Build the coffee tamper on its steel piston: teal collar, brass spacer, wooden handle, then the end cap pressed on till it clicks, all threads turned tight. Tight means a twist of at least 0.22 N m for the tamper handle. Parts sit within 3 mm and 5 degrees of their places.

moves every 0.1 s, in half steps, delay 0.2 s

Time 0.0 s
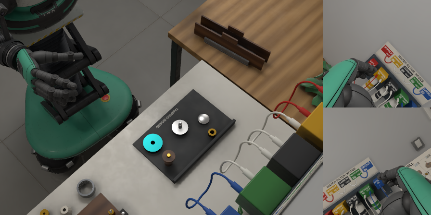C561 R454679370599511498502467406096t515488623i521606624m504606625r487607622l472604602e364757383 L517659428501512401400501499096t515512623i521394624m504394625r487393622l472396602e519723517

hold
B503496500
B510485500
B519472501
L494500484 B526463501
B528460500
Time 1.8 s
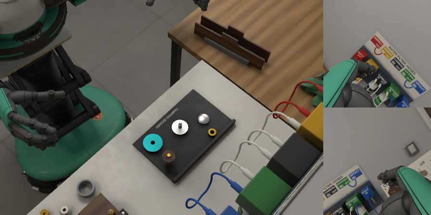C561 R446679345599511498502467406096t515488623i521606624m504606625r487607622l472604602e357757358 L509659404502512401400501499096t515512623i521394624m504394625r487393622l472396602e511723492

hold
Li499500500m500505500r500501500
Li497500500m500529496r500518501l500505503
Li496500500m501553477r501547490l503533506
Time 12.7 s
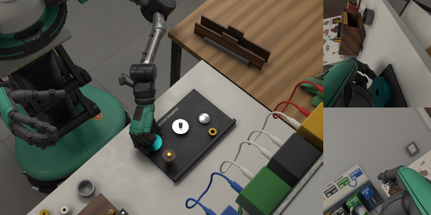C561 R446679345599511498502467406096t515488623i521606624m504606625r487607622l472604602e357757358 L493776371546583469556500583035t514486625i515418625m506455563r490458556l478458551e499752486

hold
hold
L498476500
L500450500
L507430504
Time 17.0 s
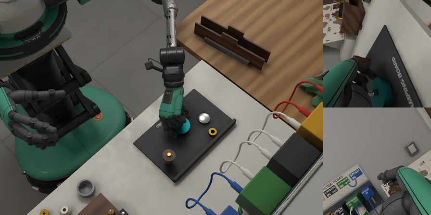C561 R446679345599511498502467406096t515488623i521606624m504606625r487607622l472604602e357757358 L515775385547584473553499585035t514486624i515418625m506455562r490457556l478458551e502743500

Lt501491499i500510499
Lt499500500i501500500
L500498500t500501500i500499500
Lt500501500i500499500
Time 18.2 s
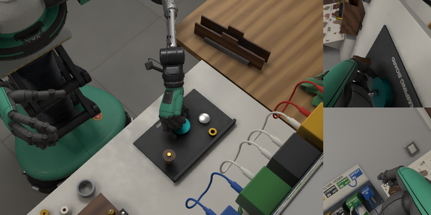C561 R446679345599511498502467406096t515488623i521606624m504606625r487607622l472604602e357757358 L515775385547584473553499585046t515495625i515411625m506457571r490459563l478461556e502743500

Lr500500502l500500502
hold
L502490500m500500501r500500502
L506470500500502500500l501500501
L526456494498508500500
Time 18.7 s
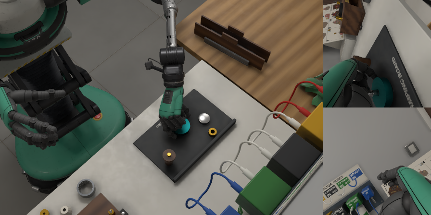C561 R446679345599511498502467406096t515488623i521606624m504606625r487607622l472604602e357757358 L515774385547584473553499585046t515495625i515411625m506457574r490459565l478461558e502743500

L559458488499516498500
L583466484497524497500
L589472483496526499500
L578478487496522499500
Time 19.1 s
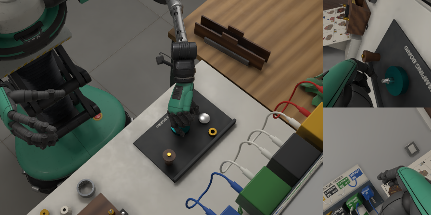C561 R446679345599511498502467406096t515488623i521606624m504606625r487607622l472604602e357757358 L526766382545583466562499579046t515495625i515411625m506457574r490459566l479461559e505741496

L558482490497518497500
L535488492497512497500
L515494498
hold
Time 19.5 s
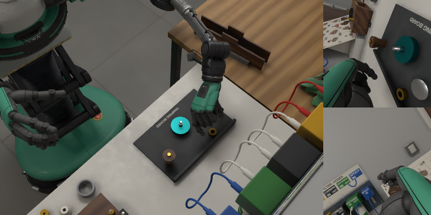C561 R446679345599511498502467406096t515488623i521606624m504606625r487607622l472604602e357757358 L539762379540582458572500569046t515495625i515411625m506457574r490459566l479461559e506740488

hold
hold
L501522502t500496500i500506500
L501544504t500491500i500511500
L501556504t500490500i500506500
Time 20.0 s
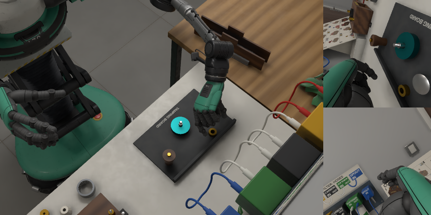C561 R446679345599511498502467406096t515488623i521606624m504606625r487607622l472604602e357757358 L539762379540581458572500569046t515495625i515411625m506457574r490459566l479461559e506741488

L501554502500498500500t500493500i500505500
L500544502t500498500i500503500
L498528500t500498500
L498514500t500497499i500505499r500500499
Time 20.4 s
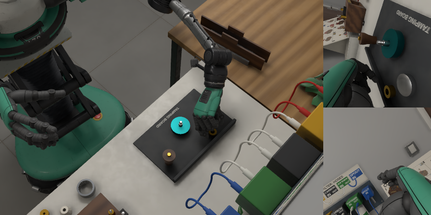C561 R446679345599511498502467406096t515488623i521606624m504606625r487607622l472604602e357757358 L540774380540581458572500570031t515485625i515421625m506457574r490459566l479461559e504744489

Lt500499500i500501500r500501500
Li500499500
hold
Lt501498500i500502500
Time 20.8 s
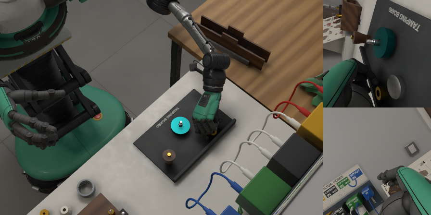C561 R446679345599511498502467406096t515488623i521606624m504606625r487607622l472604602e357757358 L539776380541581458571500570028t515483625i515423625m506457574r490460566l479461559e504745489

Lt501492500i500508500
Lt500488500i500511500
Lt500488500i500512500
Lt501496499i501503499
Lt502490497i502511497m500500498r500499498l500499499
Lt502483495i503517495m500500497r500500497l500500497
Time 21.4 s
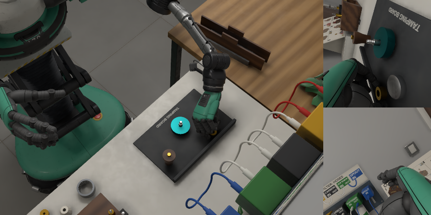C561 R446679345599511498502467406096t515488623i521606624m504606625r487607622l472604602e357757358 L539776380541581458571500570012t514472625i515434626m506457574r490460566l479461559e504745489

Lt502482495i503519495m500500497r500500497l501500497
L501498502m500500497r500500497l501500497
L502482500m500500497r500500497
L498462501i502517494m500500497r500500497l500500498
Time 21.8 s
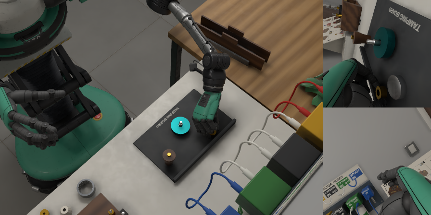C561 R446679345599511498502467406096t515488623i521606624m504606625r487607622l472604602e357757358 L539776380540581458571500570009t515470624i516436625m506457571r490460563l479461556e504745489

L481448501500498500500t501489497i500511497m500500497r500500497l500500498
L464446505502496500500t501493498i500506498m500500497r500500497l500499498
L444460508502494500500m500500497l500499498
L431478511501494502500i501507498m500500497r500499498
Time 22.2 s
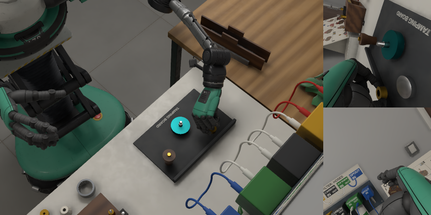C561 R446679345599511498502467406096t515488623i521606624m504606625r487607622l472604602e357757358 L537769380541582459571500571009t515470624i515436625m506457567r491460560l479461553e505742491

L425490512501492502500m500499498l500499499
L429490511501492502500t501492498i501508498m500499498r499499499
L442492510501494502500m500499499r499499499l500499499
L457494508t501493498i501507498
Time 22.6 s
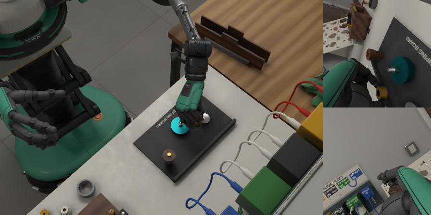C561 R446679345599511498502467406096t515488623i521606624m504606625r487607622l472604602e357757358 L522764383542582462567500574010t515471624i516436625m507456564r491459557l479459552e504740498

L478498505500498500500r500498499
L494498500
hold
hold
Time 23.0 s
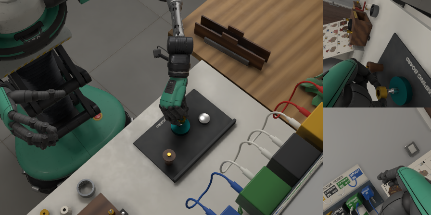C561 R446679345599511498502467406096t515488623i521606624m504606625r487607622l472604602e357757358 L515763384543583464565500576010t515471624i516436625m507455563r490458556l478459551e504740500

L500508500501500504500
L500516502502500509500
L500520502
L500518500
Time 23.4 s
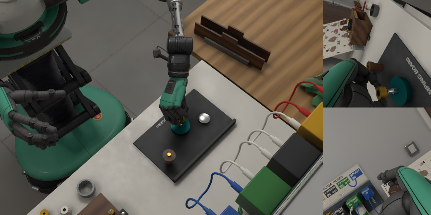C561 R446679345599511498502467406096t515488623i521606624m504606625r487607622l472604602e357757358 L515764384541584464565501576010t515471624i516436625m507455563r490457556l478459551e504740499

L500514500
L500506500
L500502500
L500500502
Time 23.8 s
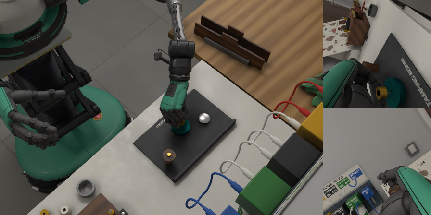C561 R446679345599511498502467406096t515488623i521606624m504606625r487607622l472604602e357757358 L515768384539585465565502576010t515471624i516436625m507455563r490457556l478459551e503741499

L499502504
L498500501
L496502499
L499502498
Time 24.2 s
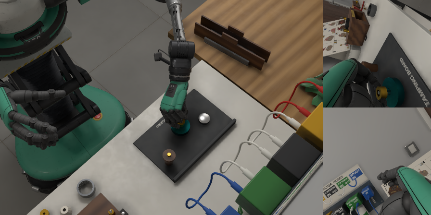C561 R446679345599511498502467406096t515488623i521606624m504606625r487607622l472604602e357757358 L515768385540585464565502576010t515471624i516436625m507455563r490457556l478459551e503741500

L500502498
L502500499
L502502500
L500504502
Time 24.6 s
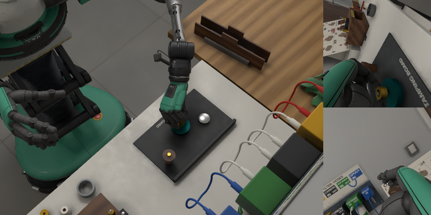C561 R446679345599511498502467406096t515488623i521606624m504606625r487607622l472604602e357757358 L514769384539585465565502576010t515471624i516436625m507455563r490457556l478459551e503742499

hold
hold
hold
L500506500
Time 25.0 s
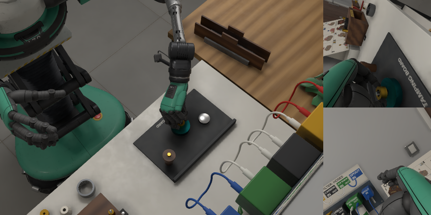C561 R446679345599511498502467406096t515488623i521606624m504606625r487607622l472604602e357757358 L515769384539585464565502576010t515471624i516436625m507455563r490457556l478459551e503742500

L500512502
L500510502
hold
hold
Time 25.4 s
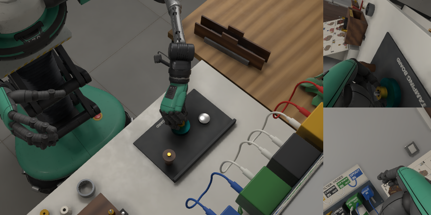C561 R446679345599511498502467406096t515488623i521606624m504606625r487607622l472604602e357757358 L515771384539585464565502576010t515471624i516436625m507455563r490457556l478459551e503742500

Lt501495499i501506499
Lt500498500i500502500
Lt500501500i500499500
Lt500501500i500499500
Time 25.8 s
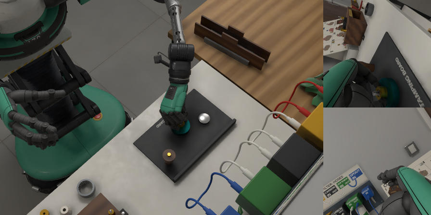C561 R446679345599511498502467406096t515488623i521606624m504606625r487607622l472604602e357757358 L515771384540585464565502576011t515471624i516435625m507455563r490457556l478459551e503742500

Lt500502500i500498500
Lt500502500i500498500
Lt500504500i500496500
hold
Li500497500
Lt501500500
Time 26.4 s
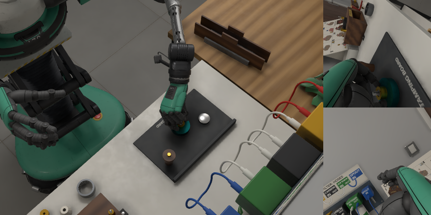C561 R446679345599511498502467406096t515488623i521606624m504606625r487607622l472604602e357757358 L515771384540585464565502576016t514475624i515432625m507455563r490457556l478459551e503742500

hold
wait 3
L499496498
L499476498
L498454493501494504500t500501500i500501500m500501503r500501502l500501501
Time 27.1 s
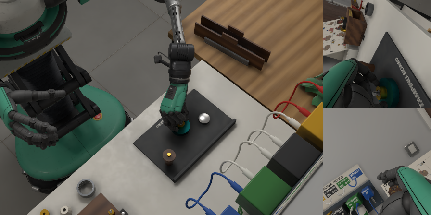C561 R446679345599511498502467406096t515488623i521606624m504606625r487607622l472604602e357757358 L514771384540585465565502576018t515476624i515430625m507455563r490457556l478459551e503742500

L493448471504472516500i500500501m500500506r500501504l500502505
L486456449508448527500t500502500i500499500m500500506l500501504
L485470436511436532500m500500506r500501506l500501503
L486480434510434534500m500501505l500500502
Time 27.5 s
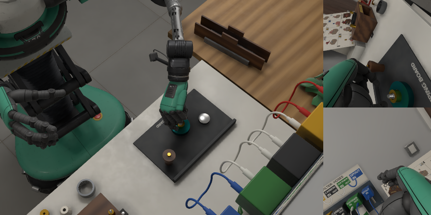C561 R446679345599511498502467406096t515488623i521606624m504606625r487607622l472604602e357757358 L513762379536590475548505588019t515477624i515429626m507456568r490458560l478460555e504743491

L483486436510434534500r500501505
L485486436511434532500m500500502r500500502l501500502
L487488439511436532500r500500502
L488488441509438529500l500500502
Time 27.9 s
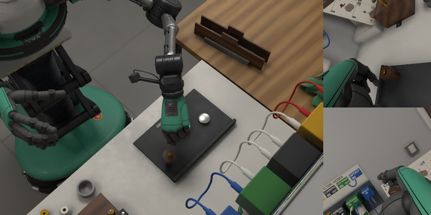C561 R446679345599511498502467406096t515488623i521606624m504606625r487607622l472604602e357757358 L509759366518598497500503600020t515478624i515429625m507457573r490460565l478460557e502745469

L489492454509450523500l500500502
L492494467506464516500
L496496484502482509500
hold
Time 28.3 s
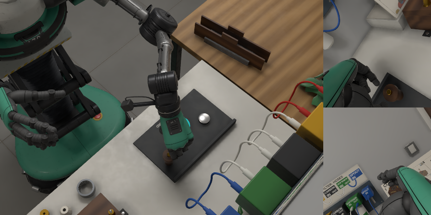C561 R446679345599511498502467406096t515488623i521606624m504606625r487607622l472604602e357757358 L506757356499600507464493593020t515478624i515429625m507457574r490459566l478461559e498743453

hold
hold
hold
Lt500504501i500495501m499500504
L500500500t500514502i502484502m499495523
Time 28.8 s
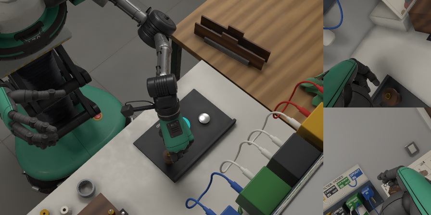C561 R446679345599511498502467406096t515488623i521606624m504606625r487607622l472604602e357757358 L506757356498600507462493592020t515478624i515429625m507456574r490459566l478461559e498743452

Lt500525501i505475501m498472544
Lt500528498i506476499m498448543
Lt501520497i506484498m499449526
Li504491498m503468506
